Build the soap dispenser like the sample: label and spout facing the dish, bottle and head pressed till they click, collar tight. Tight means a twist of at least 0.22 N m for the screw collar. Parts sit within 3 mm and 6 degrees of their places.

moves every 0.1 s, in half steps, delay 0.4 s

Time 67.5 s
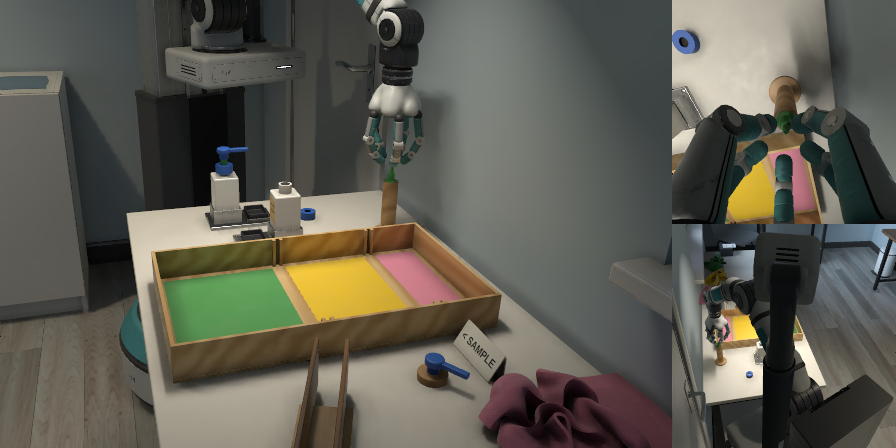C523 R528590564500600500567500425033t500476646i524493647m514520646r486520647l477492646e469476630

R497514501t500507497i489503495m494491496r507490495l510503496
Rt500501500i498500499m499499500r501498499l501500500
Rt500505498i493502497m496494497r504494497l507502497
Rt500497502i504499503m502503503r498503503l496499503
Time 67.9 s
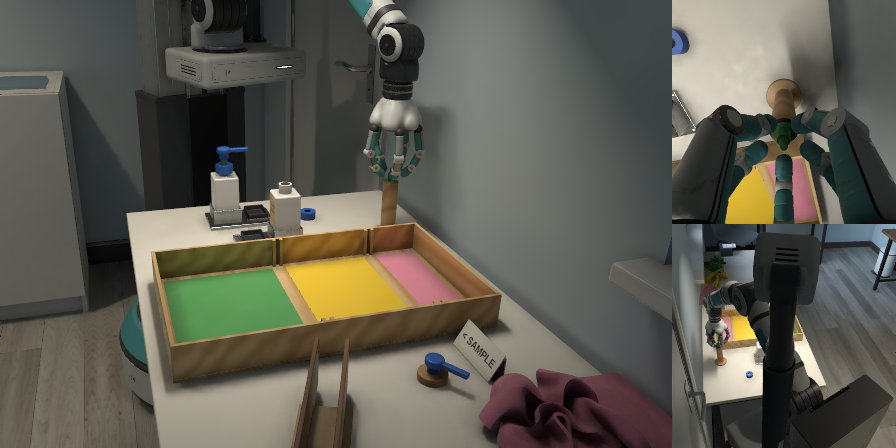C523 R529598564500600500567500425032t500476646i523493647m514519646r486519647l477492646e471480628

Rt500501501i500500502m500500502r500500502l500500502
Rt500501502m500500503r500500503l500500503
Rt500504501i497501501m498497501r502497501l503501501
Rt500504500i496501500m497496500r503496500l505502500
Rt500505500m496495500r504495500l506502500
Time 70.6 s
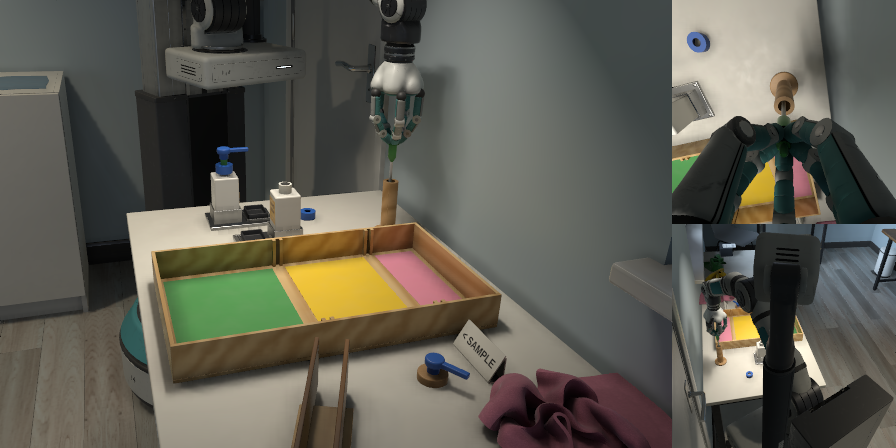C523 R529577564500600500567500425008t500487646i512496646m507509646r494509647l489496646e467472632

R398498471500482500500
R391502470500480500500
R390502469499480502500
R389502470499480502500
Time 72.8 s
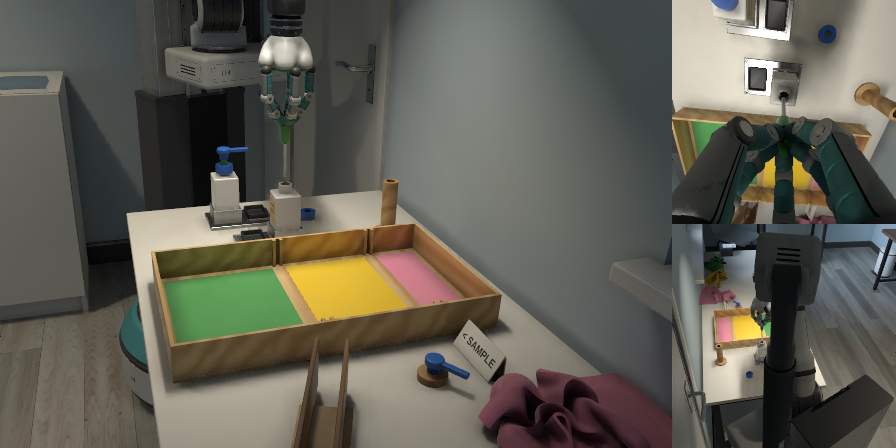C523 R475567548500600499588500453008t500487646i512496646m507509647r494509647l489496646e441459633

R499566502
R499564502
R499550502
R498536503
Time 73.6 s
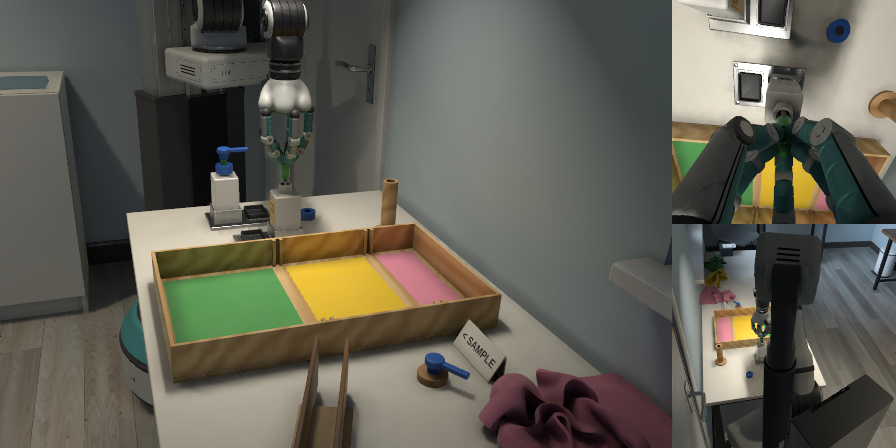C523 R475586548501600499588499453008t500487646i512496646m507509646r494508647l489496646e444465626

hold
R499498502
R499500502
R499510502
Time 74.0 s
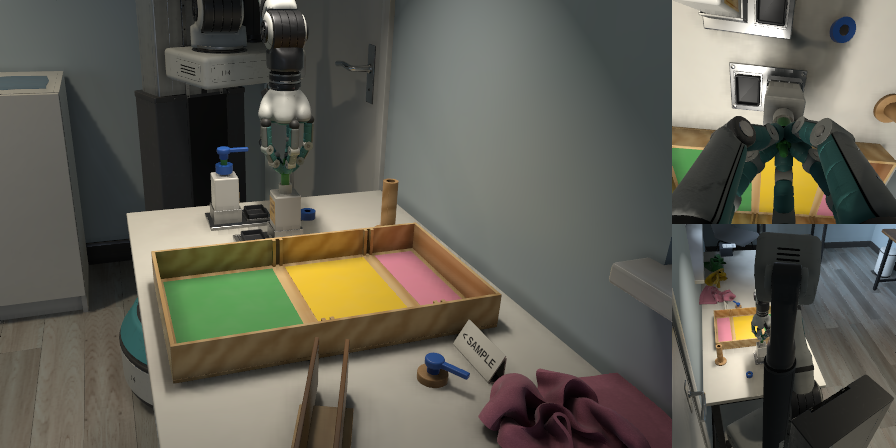C523 R475592548501600499588499453008t500487646i512496646m507509646r494508647l489496646e445467624

R499520502
R500522500
R500518500
R499510502
R498504503t500511494i484505489m490486489r510485489l517506489
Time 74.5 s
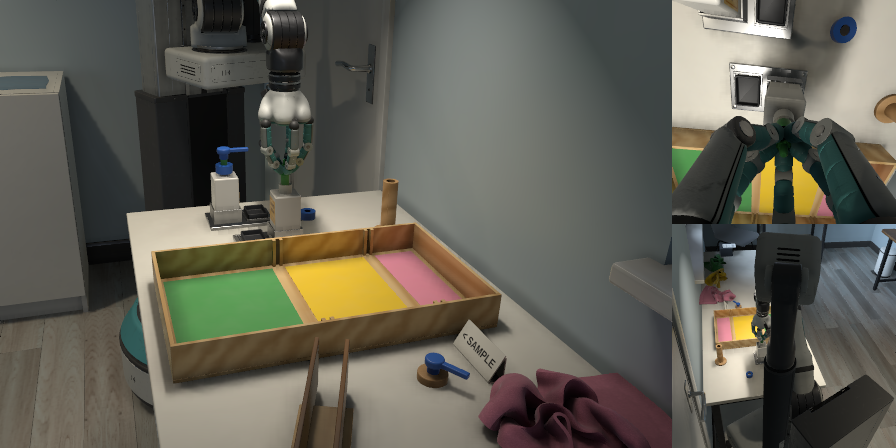C523 R475592549501600499588499453008t500487646i512496646m507509646r494509647l489496646e445467624

Rt500504498i494502497m496495497r503495497l506502497
Rt500499500i501500500m500501500r499500500l499500500
hold
Rt500499499m500500499r500500499
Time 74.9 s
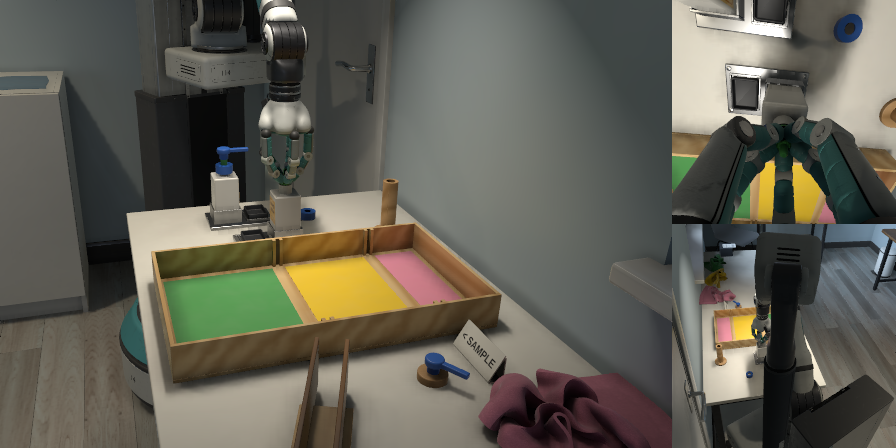C523 R475597548501600499588499453008t500487646i512496646m507509646r494509647l489496646e445469622

Ri500500499m500500499r500501499l500500499
Rt500497499i502499499m502502499r499502499l498499499
Rt500494500i506498499m505506499r496506499l493498499
Ri507498501m505506500r495507500
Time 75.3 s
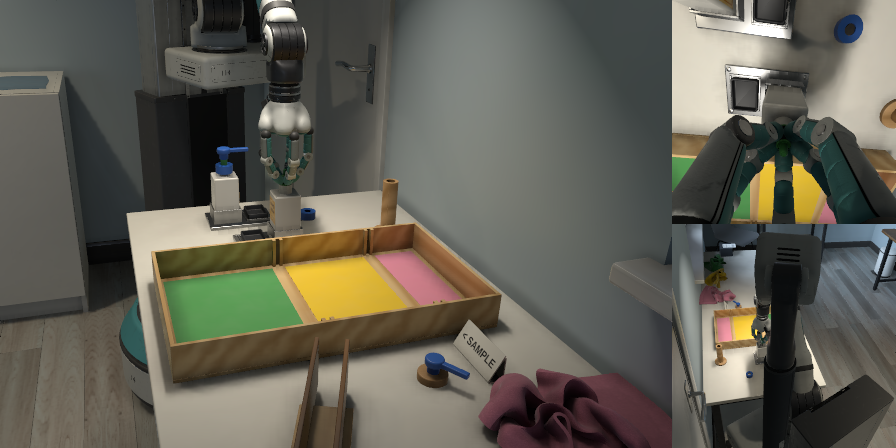C523 R475597549501600499588499453011t500485646i514495646m507511647r492510647l487496647e445469622

Rt500497501i504499501m503504500r497505500l495499500
Rt500500501i501500501m501502501
Rl500500501
hold
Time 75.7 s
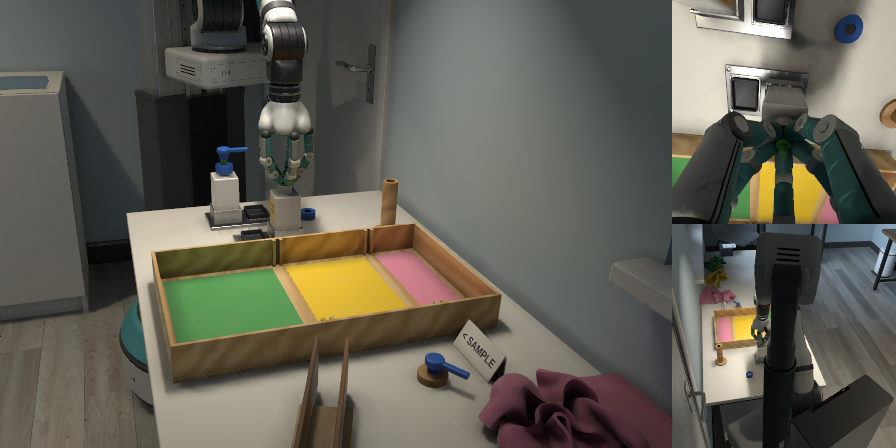C523 R475597549501600499588499453014t500483645i515495646m508512646r492511646l486495646e445469622

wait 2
R499476502t500496500i504499500m502503500r498503500l497499500
R500454504t500493500i507498500m504505500r496506500l493498500
R502448515500498500500t500490500i510497500m506508500r494508500l490497500
R508458529500496500500t500490500i510497500m506508500r494508500l490497500
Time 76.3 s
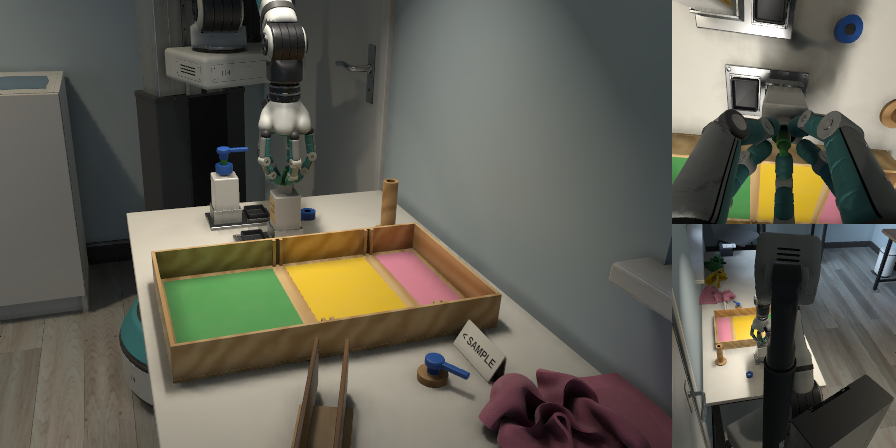C523 R475597549501600499588499453025t500480647i519494646m512517647r488516646l481494647e445469622

R515482552500494500500
R520510569500492500500t500497500
R520542574502490501500l498499500
R520566569502490501500
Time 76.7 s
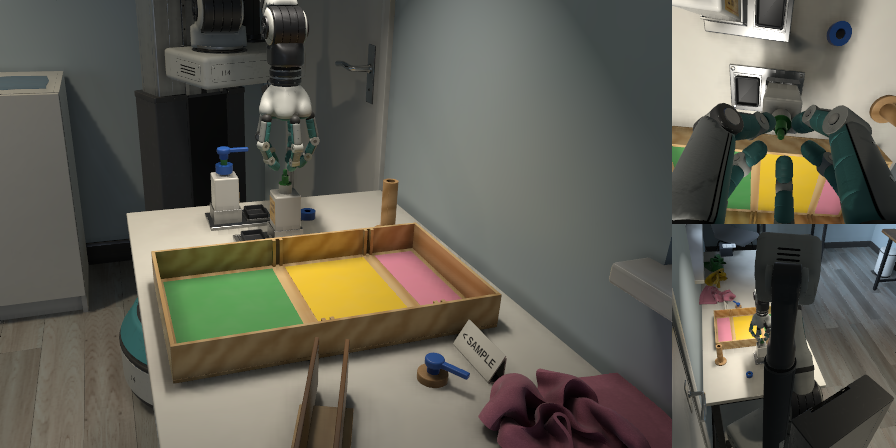C523 R475590550501600499588498453036t500474647i524492646m515521647r485521646l476492647e444465626

R517582563502490501500
R516588557500490500500
R514588556500490500500
R514584553500490500500
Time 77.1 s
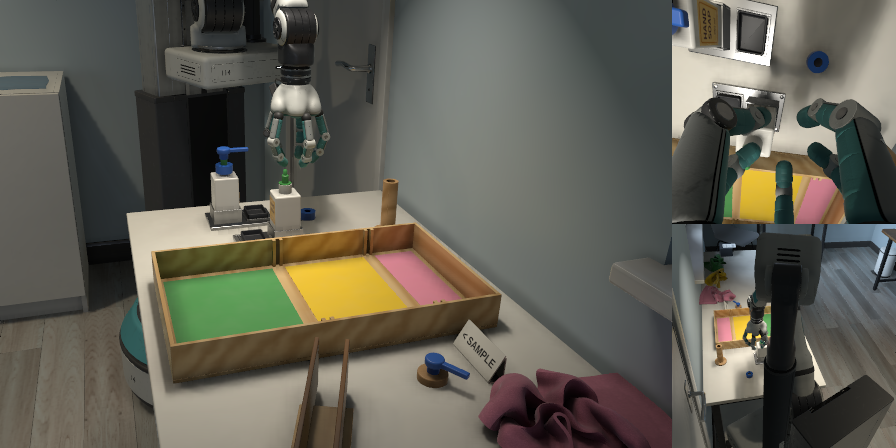C523 R480593564501600499591499459049t500467647i531490646m519526647r481526646l469490647e446461632

R511566542500492500500
R508546529
R502522515500498500500
hold
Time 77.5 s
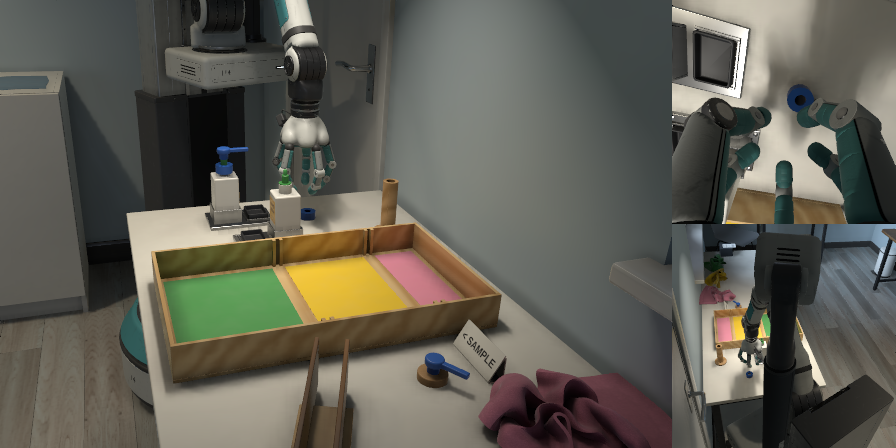C523 R484612577500600500594500466050t500467647i531490646m519526647r481526646l468490647e452466629

R497498501
hold
hold
hold
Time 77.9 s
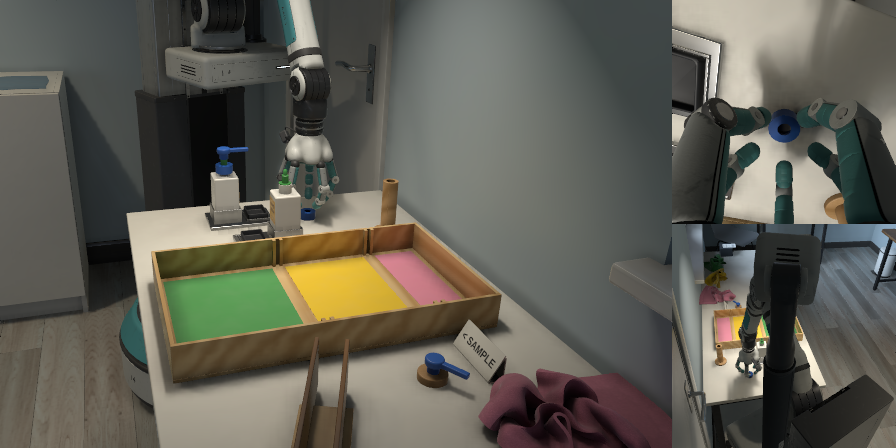C523 R485621582500600500595500469050t500467647i531490646m519526647r481526646l468490647e457471626

R500510500
R500522500
R499528502
R499526502t500502500i499500500m499499500l502501500
R499520502t500503499i498501499m498497499r501498499l503501499
R498512499t500507497i491503497m494492496r505493497l509503496
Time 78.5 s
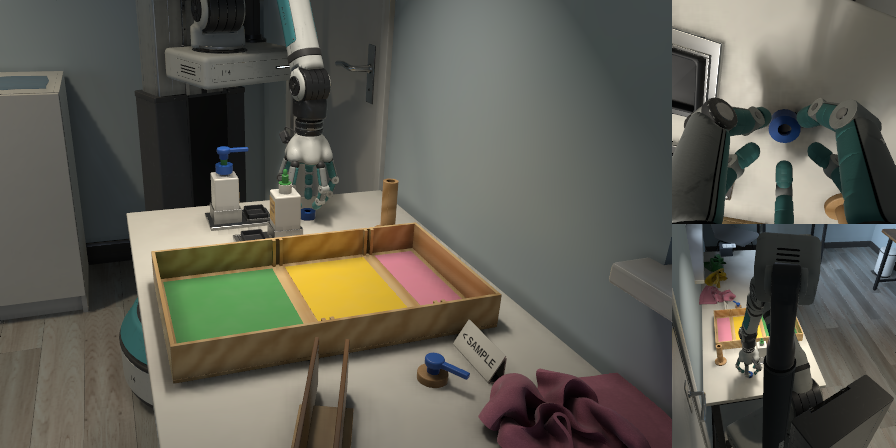C523 R485622582500600500595500469050t500467647i531490646m519526647r481526646l468490647e457472626

R498506499t500501500i498500501m500499500r501499501l501500500
Rt500504499i495501499m497496498r503496499l506502498
R499498502t500497502i503499502m503503502r498503502l496499502
Rt500499501i500500501m501501501r500500501l499499501
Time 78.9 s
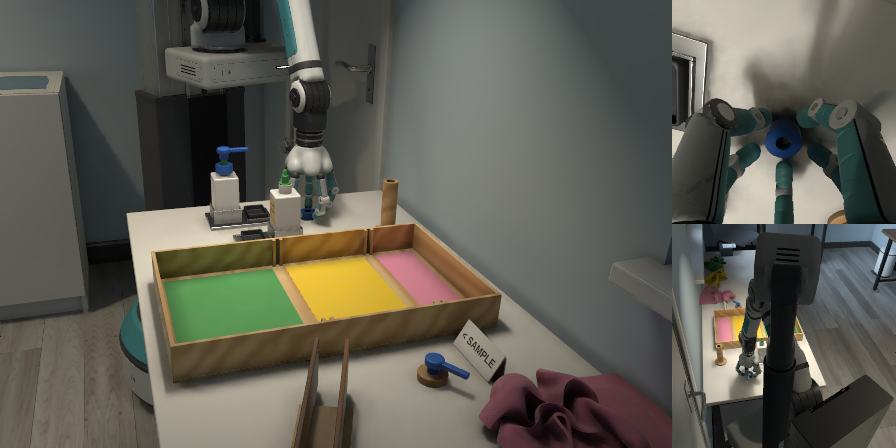C523 R485627582500600500595500469049t500468647i531490646m519526647r481526646l469490647e459475623

Rt500502501i498501501m499499502r501498501l501500502
Rt500505501i496501501l503501501
Rt500505500i495502500m497497500r503496500l504501500
Rt500505500i495502500m497496500r503496500l505502500
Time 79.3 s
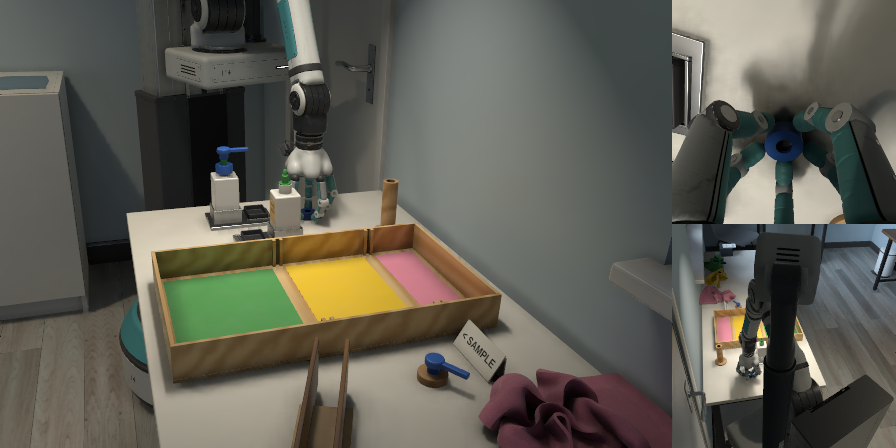C523 R485629582500600500595500469039t500472646i526491646m516522645r484523645l474492645e460476623

Rt500506500i494502500m497496500r503496500l505502500
Rt500501500i494502500m499498500r500499500l505502500
Rt500505497i492502496m496494496r504494496l507502496
Rt500510494i486505491m491487492r509487492l514504492
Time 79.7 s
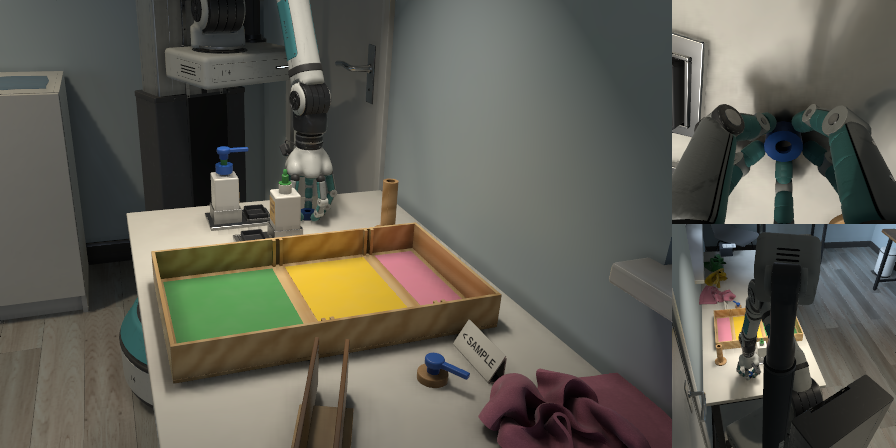C523 R485629582500600500595500469036t500475647i525492647m515521647r485521646l475492647e460476623

Rt500515492i480506487m488483488r513483488l520506488
Ri481506489r512484490l519506489
Rt500513493m489484490
Rm489485490
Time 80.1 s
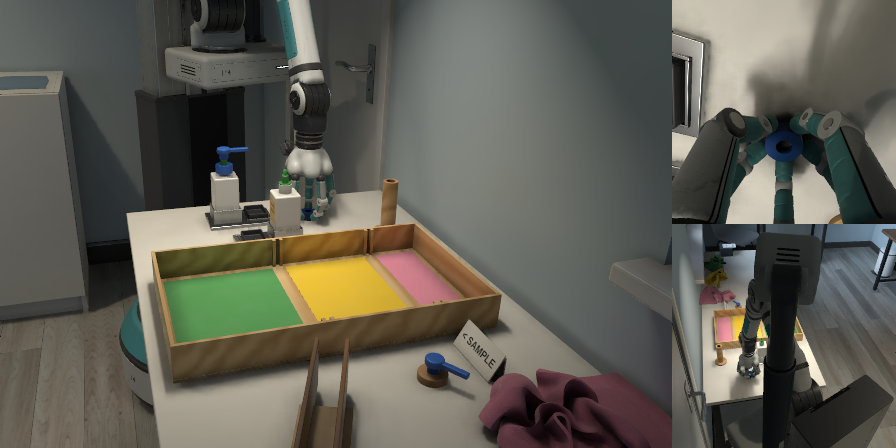C523 R485628582500600500595500469033t500476647i522493648m514520647r485520647l477493648e459476623

hold
hold
R498474499501496498500
R497446493501492498500
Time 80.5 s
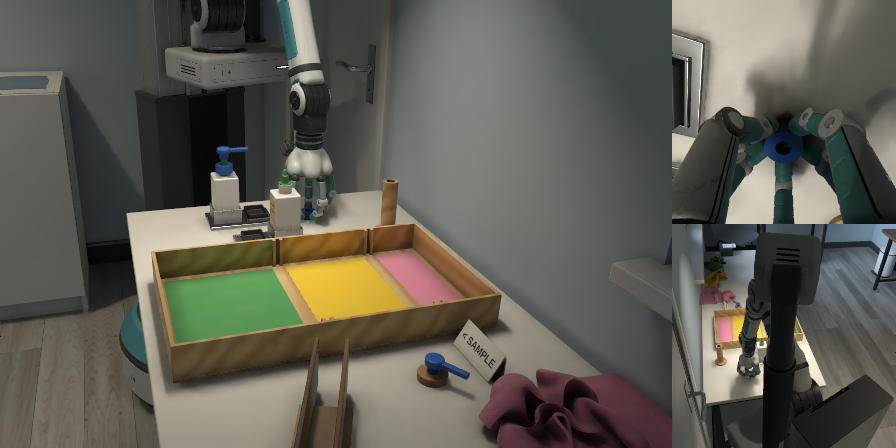C523 R485629582500600500595500469030t500478646i521493646m514519646r486519646l478493646e460476623

R491420480500484500500
R485408464500476500500
R481402451500470500500
R480404445500468500500
R479408440500468500500i482507489l519504489
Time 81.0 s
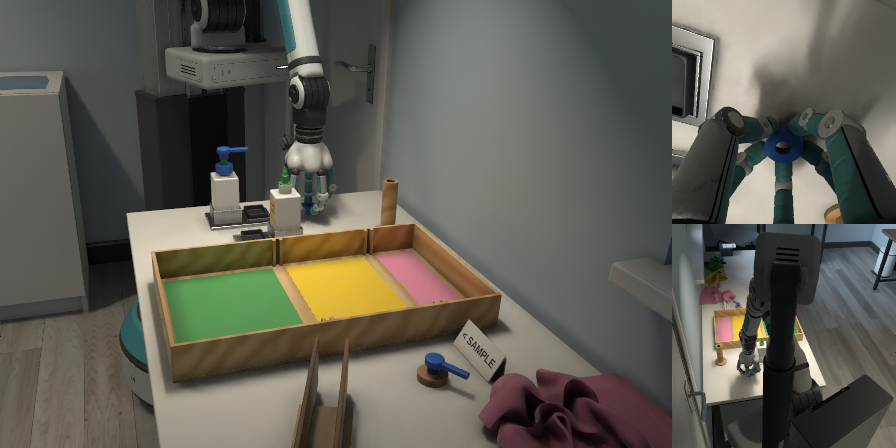C523 R485623581500600500596500472030t500478646i521493646m514519646r486519646l478493646e458473625

R478416434500470500500
R476432426500470500500
R472450421500474500500
R475474430500480500500
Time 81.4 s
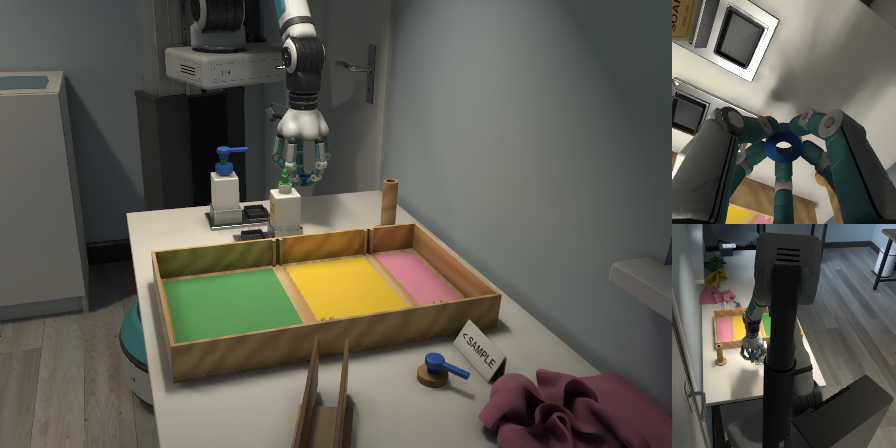C523 R482603572500600500600500492030t500478646i521493646m514519646r486519646l478493646e450463631

R481494448500486500500
R491502473
R497500493
R499498502
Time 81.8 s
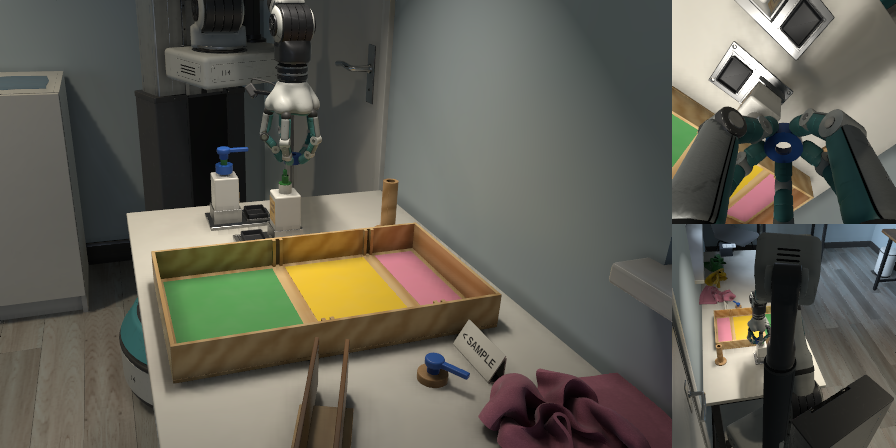C523 R477588556501600500599499514030t500478646i521493646m513519646r486519646l478493646e445463629

hold
R499502502
R499516502499500502500i482506490m488486491r513485490l519505490
R499530502
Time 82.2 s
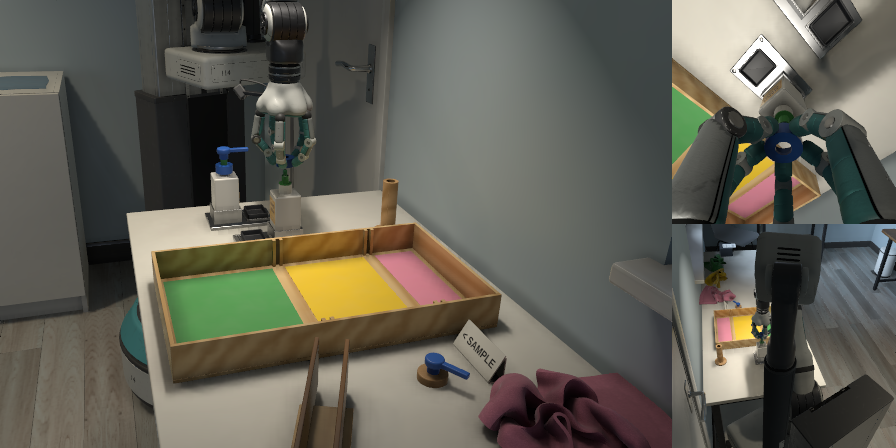C523 R475588549501600501598499520030t500478646i521493646m513519646r486519646l478493646e444466625

R499534502
R499530502498496499500
R499522502498474499500
R499516502500446500500
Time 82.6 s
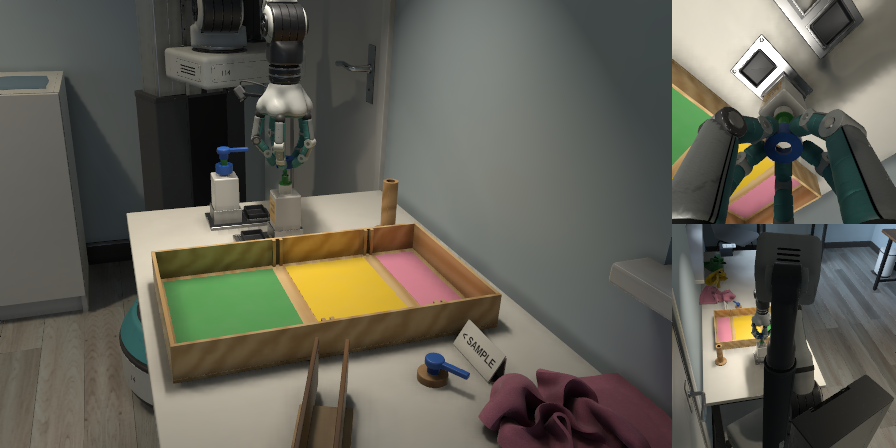C523 R475589549500600500598500520030t500478646i521493646m513519646r486519646l478493646e444466625

R497510501500424500500
R497506501500410500500
R497504501498402499500
R500502500498396499500m489485491
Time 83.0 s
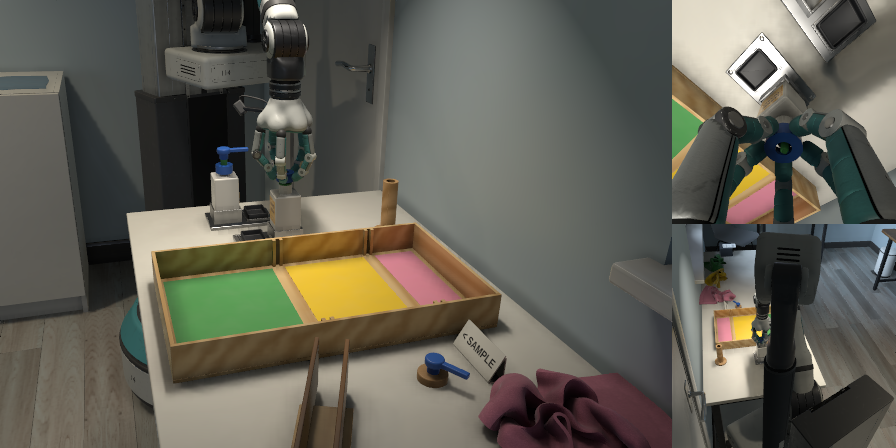C523 R475596549500600500596500528030t500478646i521493646m513519646r486519646l478493646e445469623

R500500500500394500500
R500498500499398502500
R499500502500430500500
R499502502500470500500
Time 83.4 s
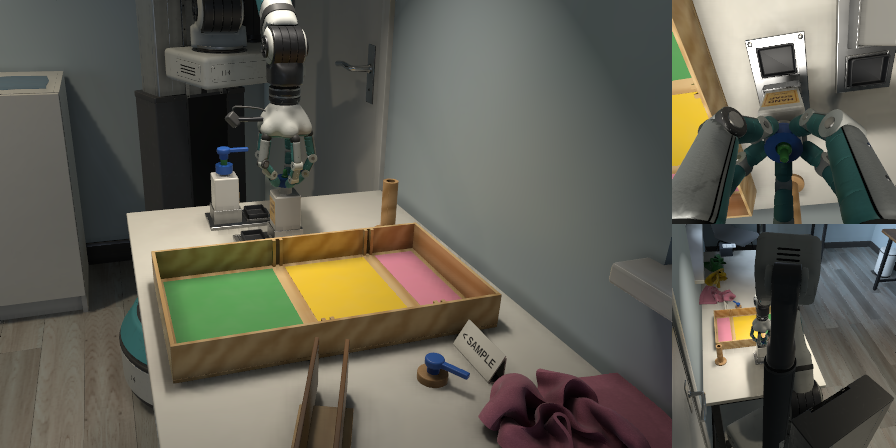C523 R475598548500600500560500580030t500478646i521493646m513519646r486519646l478493646e446470622

hold
R499500502
hold
hold
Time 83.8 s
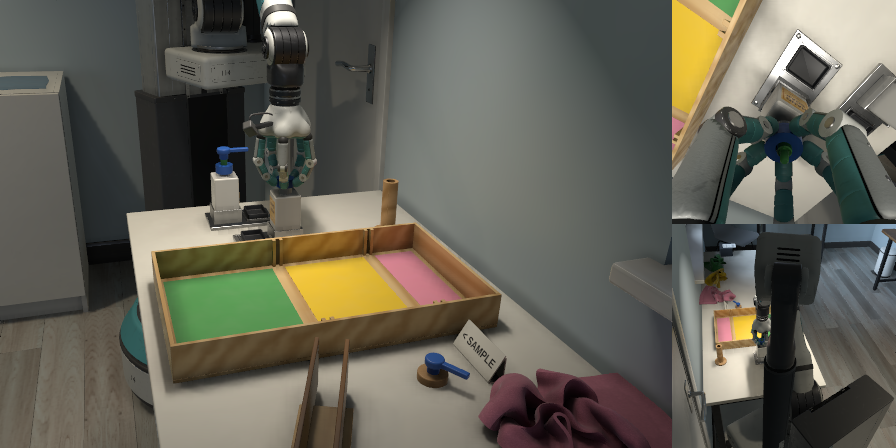C523 R475599548500600500496500600030t500478646i521493646m513519646r486519646l478493646e446470621

R497500501500544500500
R497500501500588500500
R498500503500606500500
R498500503500608500500
R498500503500608500500
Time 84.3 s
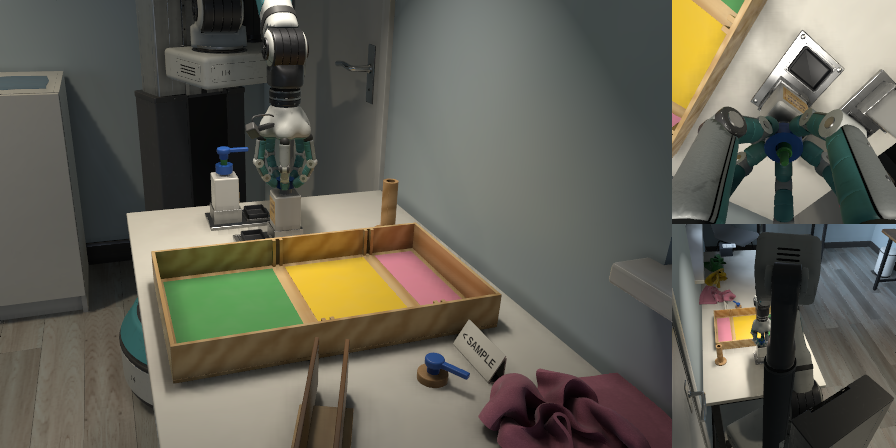C523 R475599548500600500494500600030t500478646i521493646m513519646r486519646l478493646e446471621

R498500503500606500500
R499500502500606500500
R499500502500606500500
R498500503500606500500
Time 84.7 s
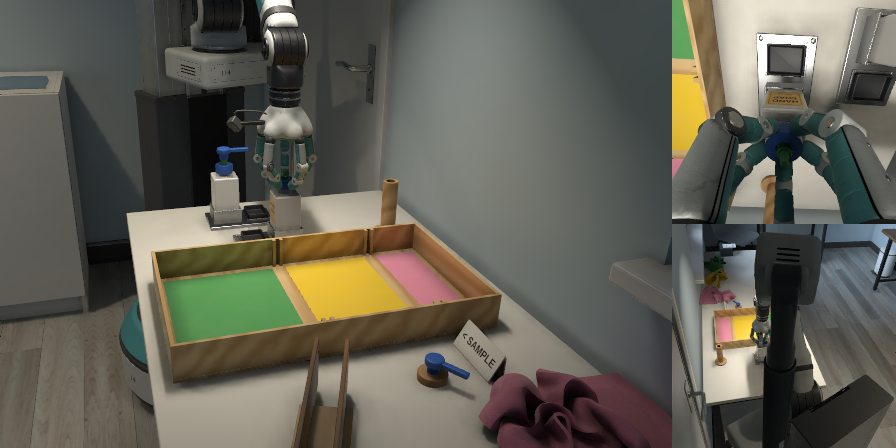C523 R475599548500600500552500585030t500478646i521493646m513519646r486519646l478493646e446470621

R499500502500608500500
R499500502500608500500
R499500502500606500500
R499500502500606500500
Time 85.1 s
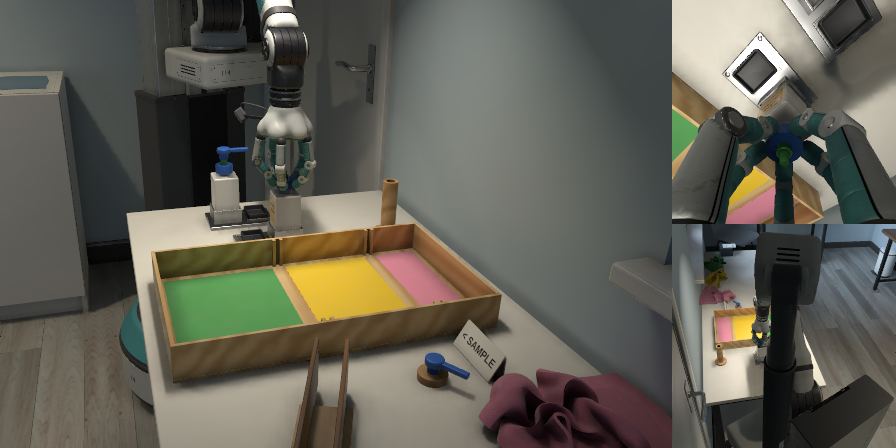C523 R475599549500600500599500513030t500478646i521493646m513519646r486519646l478493646e446470621

R499500502500608500500
R499500502500608500500
R499500502500606500500
R499500502500606500500
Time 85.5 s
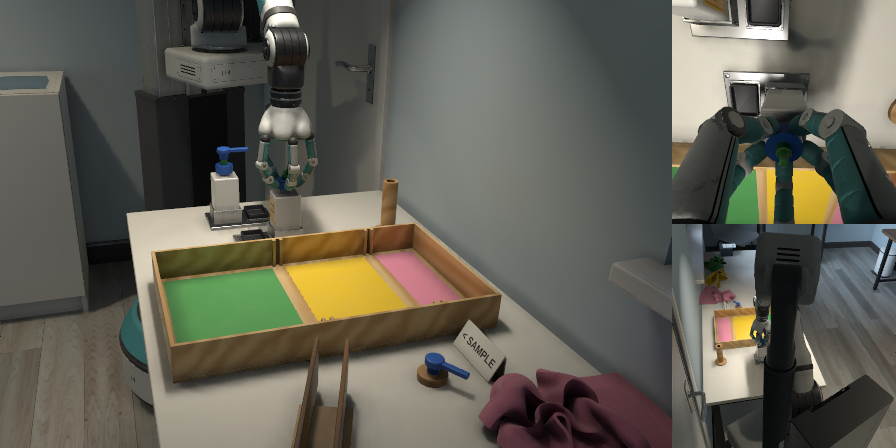C523 R475599549500600500579500438030t500478646i521493646m513519646r486519646l478493646e446471621

R499500502500606500500
R499500502498608499500
R500500500498608499500
R500500500501606498500
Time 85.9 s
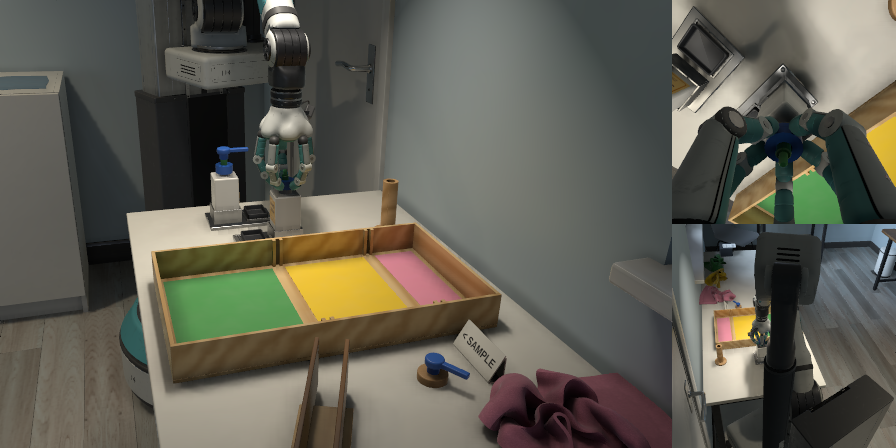C523 R475599549499600500521500402030t500478646i521493646m514519646r486519646l478493646e446471621

R500500500501606498500t499512494i483507490m488484490
R497500501500608500500
R497500501500608500500
R497500501500606500500
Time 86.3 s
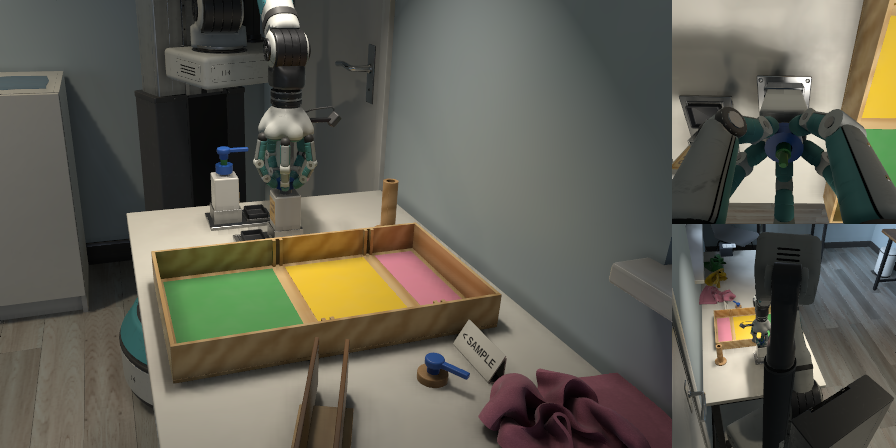C523 R475599549500600500437500422030t500478646i521493646m514519646r486519646l478493646e446471621

R497500501500606500500
R497500501500606500500
R497500501498608499500
R497500501500588500500t500507497i490504495m493491495r507491495l511502495
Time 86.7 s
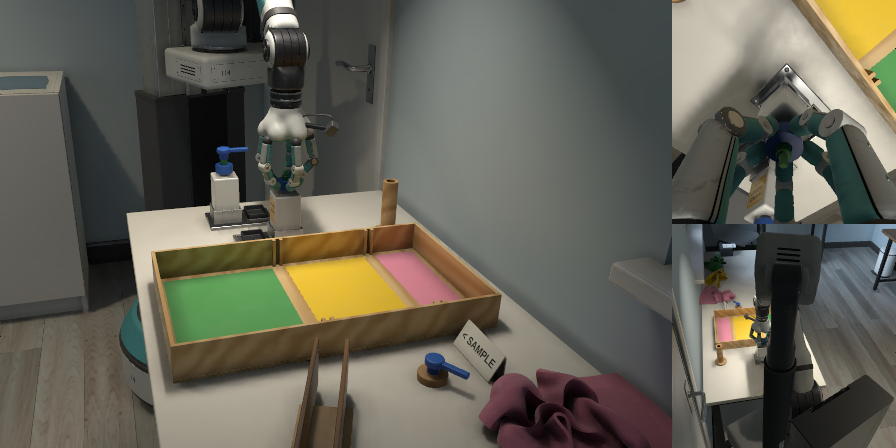C523 R475600548500600500400500491030t500478646i521493646m514519646r487519646l478493646e446471621

R499500502500546500500t500501500i499500500m499499500r501499500l501500500
Rt500499500i501500500m500501500r500501500l499500500
Rm500501500r500501500
Rt500499499i500500499m500501499r500501499l500500499
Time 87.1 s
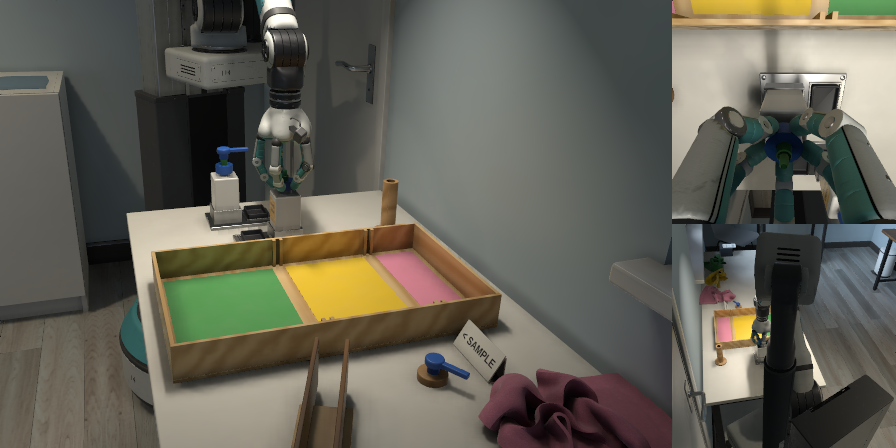C523 R475600548500600500423500564030t500478646i521493646m514519646r486519646l478493646e446471621

Ri501500500m500501500r499501500l499500500
Rt500496500i504499500m503503500r497503500l496498500
Rt500494500i507498500m503504500r496504500l495498500
Ri506499500r497503500
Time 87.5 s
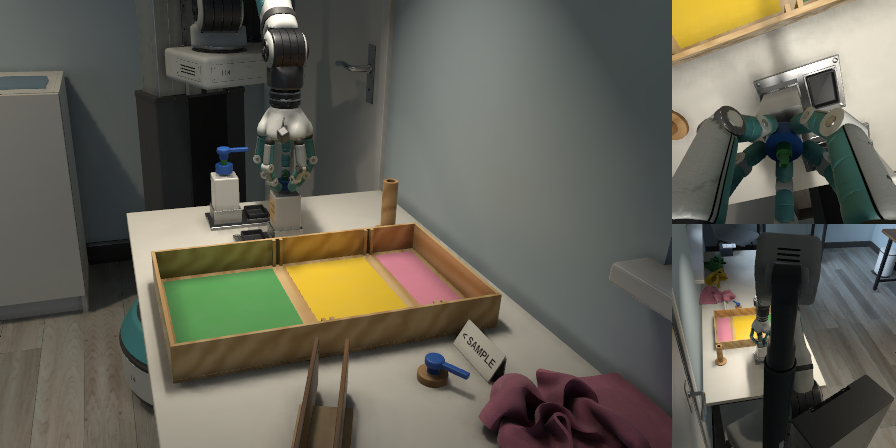C523 R475600548500600500438500579033t500476647i523492647m515520647r486520646l476493646e446471621

Rt500497500i503499500m501502500r499501500l498499500
R498496499500480500500
R497498501500438500500
R499498502500406500500
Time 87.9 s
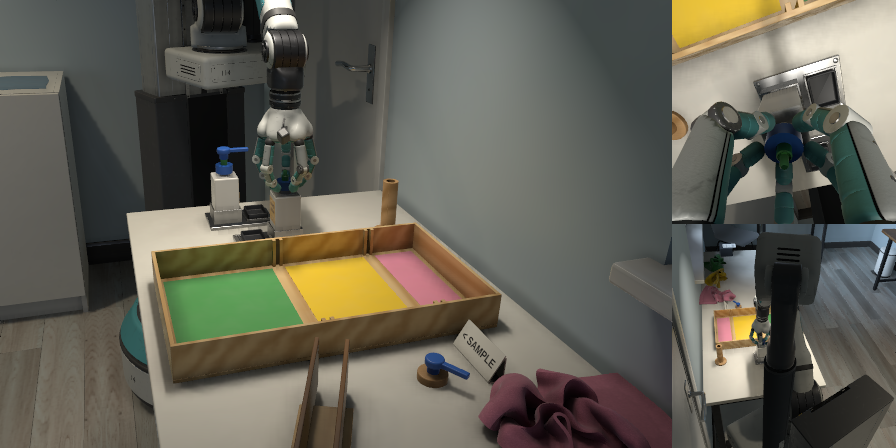C523 R475600548500600500438500578040t500473646i526491646m516523646r484523646l473492646e446471621

R499498502500394500500
R499498502500394500500
R498498503500394500500
R500498504500392500500
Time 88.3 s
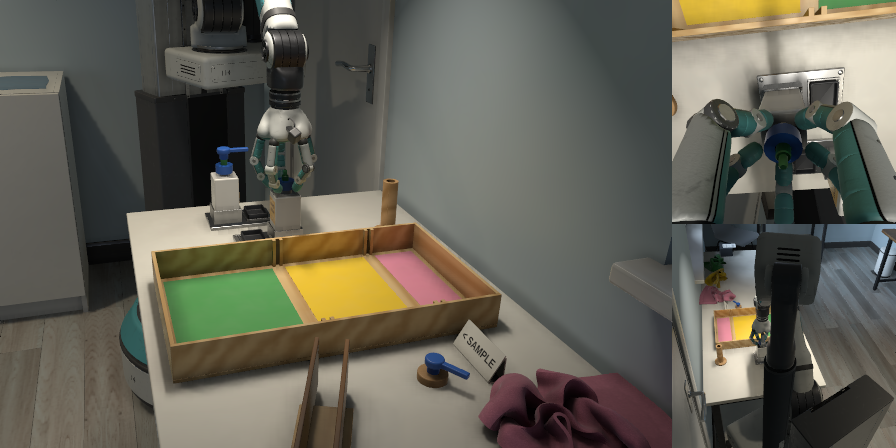C523 R475600548500600500417500556044t500470646i529491646m518524646r482524646l471491646e446471621

R499498502500392500500
R499498502500394500500
R499498502500394500500
R499498502500392500500
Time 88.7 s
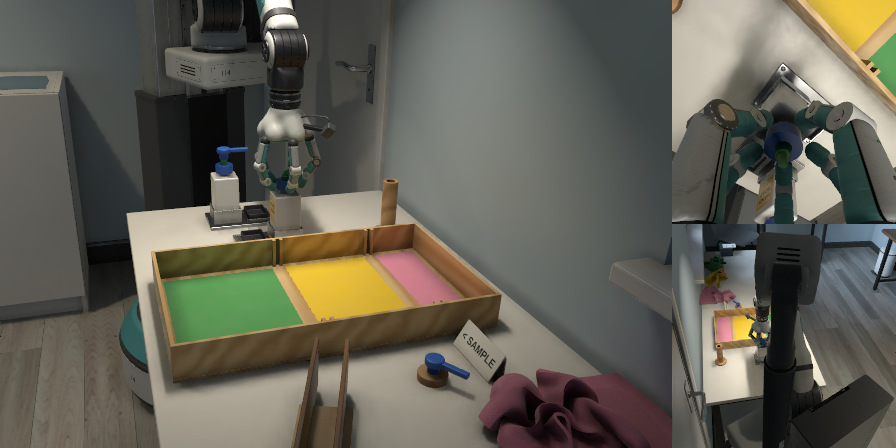C523 R475600548500600500400500491044t500470646i529491646m518525646r483524646l471491646e446471621

R499498502500392500500
R500498500500394500500
R500498500500394500500
R499500502500394500500
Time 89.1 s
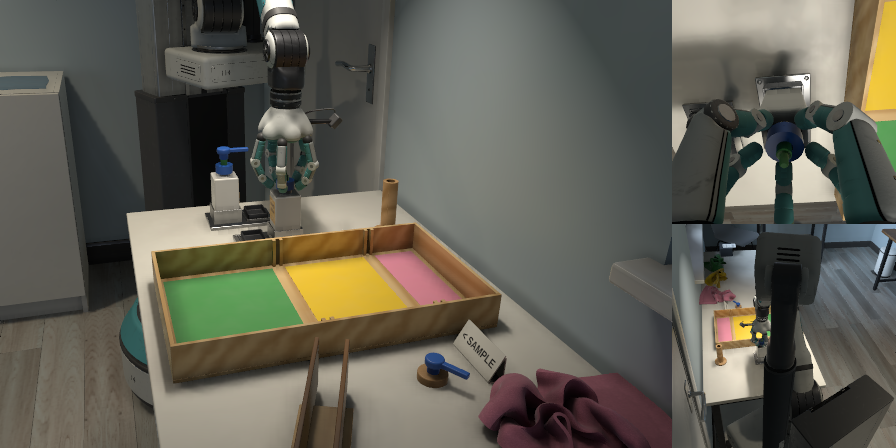C523 R475600549499600500445500416044t500470646i529491646m518525646r483524646l471491646e446471621

R499500502500392500500
R497498501500392500500
R497498501500394500500
R499498502500394500500
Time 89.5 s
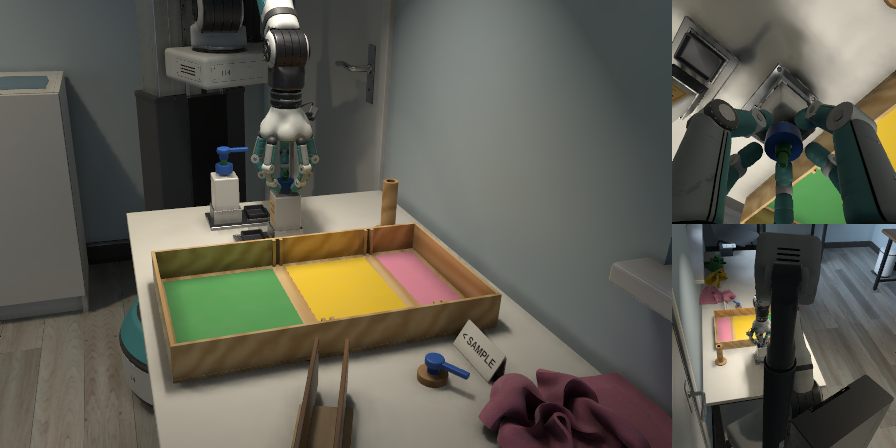C523 R475600548500600500521500402044t500470646i529491646m518525646r483524646l471491646e446471621

R499498502500394500500
R499498502500392500500
R499498502500392500500
R499498502500394500500
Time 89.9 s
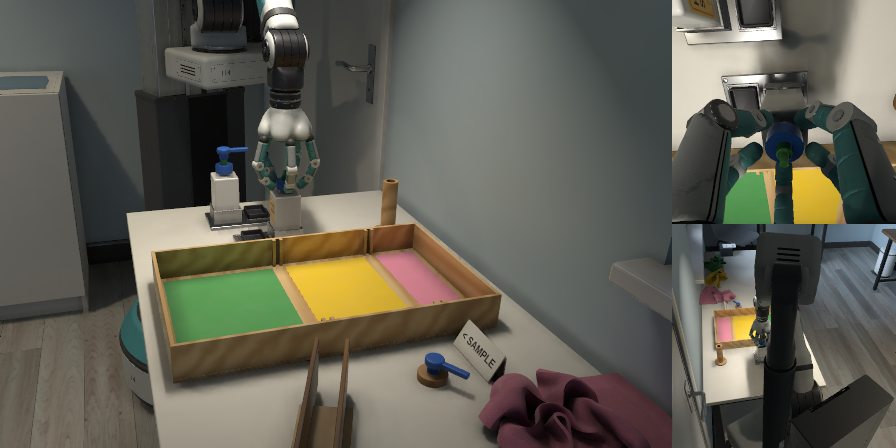C523 R475600548500600500585500447044t500470646i529491646m518525646r483524646l471491646e446471621

R499498502499394502500
R499498502499394502500
R499498502500392500500
R499498502500392500500
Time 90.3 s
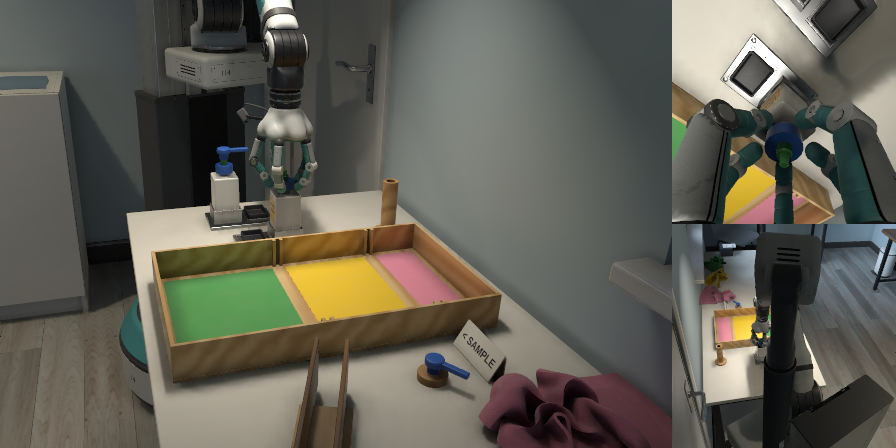C523 R475600549500600500597500524044t500470646i529491646m518525646r483524646l471491646e446471621

R497498501500394500500
R499498502500396500500
R499498502500428500500
hold
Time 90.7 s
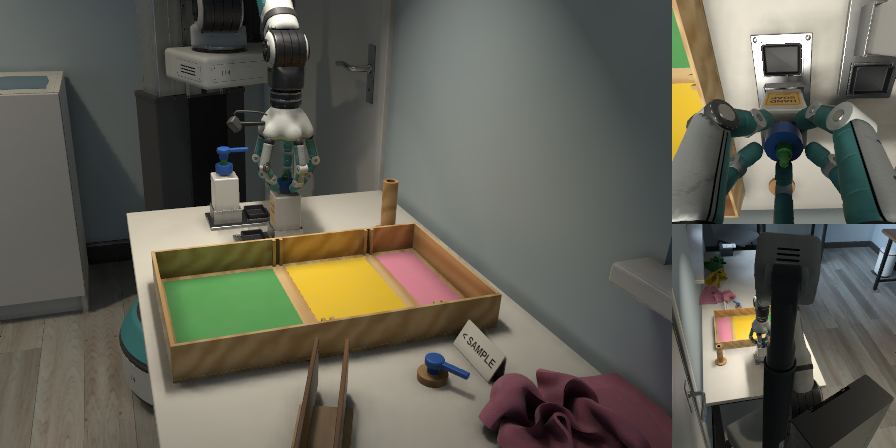C523 R475600549500600500551500586044t500470646i529491646m518525646r483524646l471491646e446471621

hold
R499498502501500498500
hold
hold
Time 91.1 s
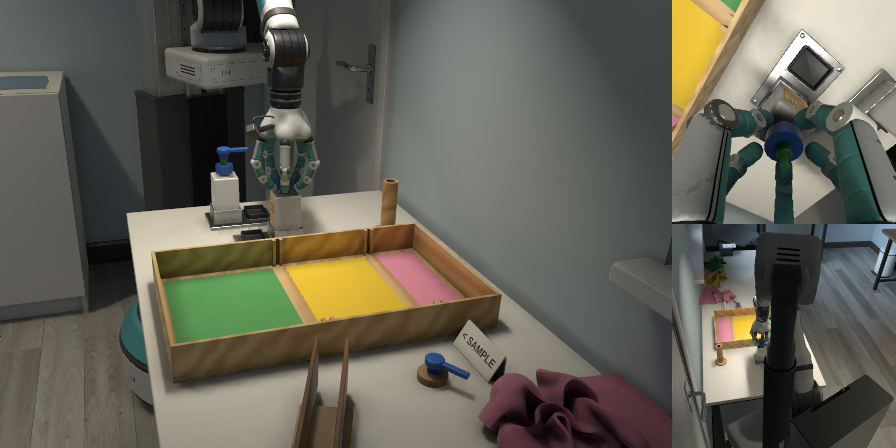C523 R475600549500600500492500600044t500470646i529491646m517525646r483524646l471491646e446471621

hold
Rt500503500i496501500m498497500r502497500l503501500
Rt500504500i496502500m498496500l504501500
Ri496502500m498496500r502497500
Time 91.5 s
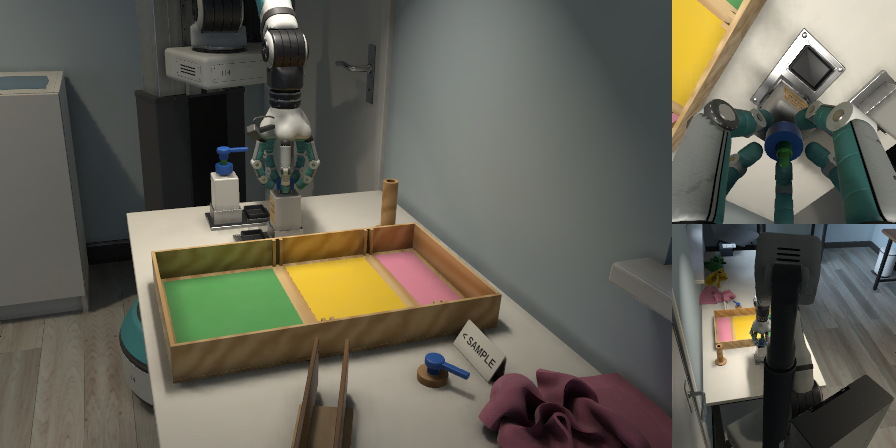C523 R475600549501600500492500600044t500470646i529491646m517525646r483524646l471491646e446471621

Rt500504500i495502500m497496500r503497500l504501500
Rt500504500i495501500m497496500r502497500l504501500
Ri495501500r503497500l504501500
Rt500499500i500500499m499500500r502496500l499500500
Rt500502499i495501498m498497498r502497499l503501499
Rt500507497i488504494m493490495r506492495l511503495
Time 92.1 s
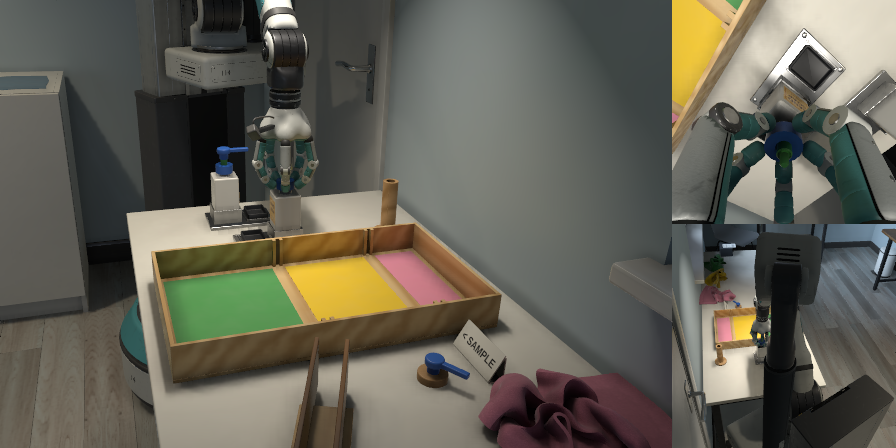C523 R475600549501600500492500600036t500474646i525492647m515521646r485521646l475492646e446471621

Rt500513494i481506490m489485491r510487491l518506491
Rt500514494i480507489m488484490r511485490l519506490
R499498502498502499500t500513493
R499498502498536499500
R500498500500578500500t500509496i485505493m492488493r507489493l514503493
R500498500500600500500t500508496i486505493m493489494r507490494l513503494
R499498502500606500500t500510495i484506492m492487492r508488492l515503492
